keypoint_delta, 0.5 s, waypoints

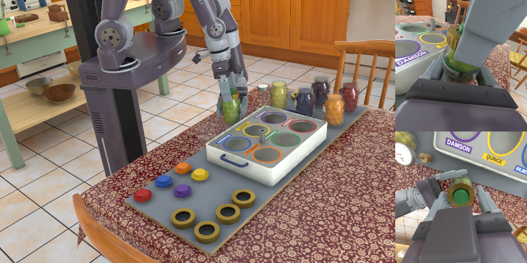R 58 522 1196, 16 99 -4, -25 0 -97, 72. L 57 586 1185, -21 17 -96, -98 0 22, 71. Base. Camera 660, -5 48 88, 100 10 0

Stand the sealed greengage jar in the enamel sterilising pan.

R490502496498496484538496529 L500499500513501497487500503 B500500500
